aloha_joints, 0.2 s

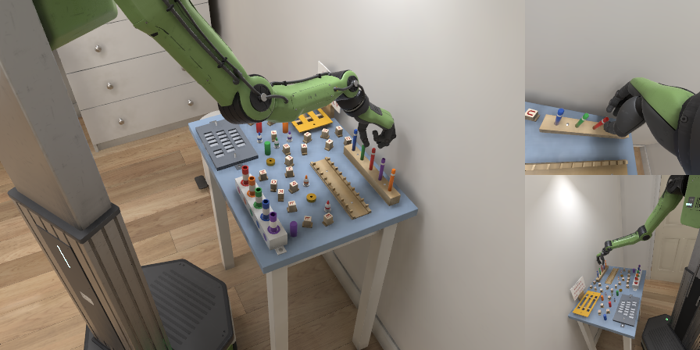R joints 13 29 62 -51 52, 503 -488 128, 1 0 -100, 60 -80 1, 19, tips 15 30 124, 23 64 126, 6 65 125, -10 40 66. Torso joints 927. Base. Camera -436 -815 927, 58 44 -69, 57 -82 -4
[0.223, 0.511, 1.076, -0.889, 0.916, 0.20, 0.015, 0.030, 0.124, 0.023, 0.064, 0.126, 0.006, 0.065, 0.125, -0.010, 0.040, 0.066, 0.927, 0.000, 0.000, 0.000]

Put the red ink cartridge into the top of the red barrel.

[0.240, 0.508, 1.040, -0.870, 0.900, 0.21, 0.015, 0.030, 0.124, 0.023, 0.064, 0.126, 0.006, 0.065, 0.125, -0.010, 0.040, 0.066, 0.927, 0.000, 0.000, 0.000]
